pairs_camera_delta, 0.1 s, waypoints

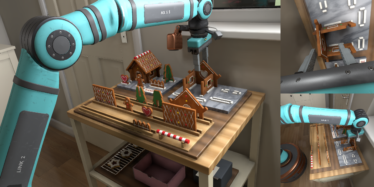R 246 -117 1013, 18 85 49, -62 49 -62, 58. Camera 482, -13 -90 -42

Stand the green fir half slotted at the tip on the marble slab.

position x=-15 y=-30 z=-20 rotation rx=-1.6 ry=-0.4 rz=+1.4
